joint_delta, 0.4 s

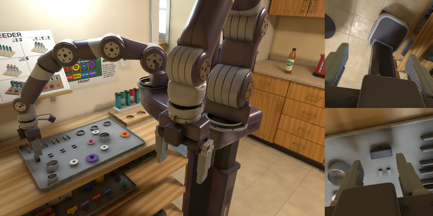R joints 26 75 10 58 -1 38 -33, 515 -416 944, 0 0 -100, 12 -99 0, 55. L joints 17 -14 31 127 0 36 0, 280 255 1214, -1 0 -100, 29 -96 0, 94. Torso joints 917. Base. Camera 551 548 1538, -54 -73 -42, -81 58 3

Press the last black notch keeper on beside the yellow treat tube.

R501504499496507496493500 L499501500499499500501500 B500500500
